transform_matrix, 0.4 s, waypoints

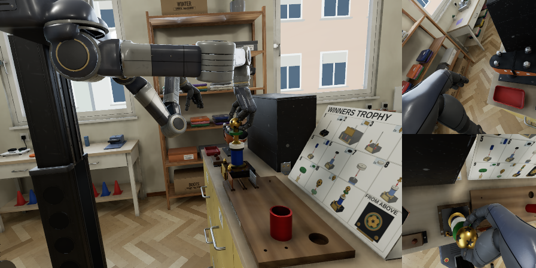R 507 74 221, -43 42 -80, 59 -55 -60, 37, tips 8 21 124, 26 72 125, 8 75 125, -10 43 56, -22 42 51. L 375 430 260, 0 0 -100, -72 -69 0, 96, tips 15 12 123, 21 -106 124, 4 -106 125, -13 -107 122, -28 -104 102. Base. Camera 287 -770 361, 9 98 -20, 99 -11 -7
right matrix: 0.689 0.586 -0.427 0.507 0.725 -0.548 0.418 0.074 0.011 -0.597 -0.802 0.221; gripper: 0.037; thumb: 0.008 0.021 0.124; index: 0.026 0.072 0.125; middle: 0.008 0.075 0.125; ring: -0.010 0.043 0.056; little: -0.022 0.042 0.051
left matrix: 0.693 -0.721 -0.003 0.375 -0.721 -0.693 -0.004 0.430 0.001 0.005 -1.000 0.260; gripper: 0.096; thumb: 0.015 0.012 0.123; index: 0.021 -0.106 0.124; middle: 0.004 -0.106 0.125; ring: -0.013 -0.107 0.122; little: -0.028 -0.104 0.102
base: 0.000 0.000 0.000

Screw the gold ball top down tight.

right matrix: 0.696 0.575 -0.430 0.506 0.718 -0.558 0.416 0.073 0.000 -0.599 -0.801 0.220; thumb: 0.008 0.020 0.124; index: 0.026 0.074 0.125; middle: 0.007 0.076 0.125
left matrix: 0.693 -0.721 -0.004 0.375 -0.721 -0.693 -0.003 0.430 -0.001 0.004 -1.000 0.260
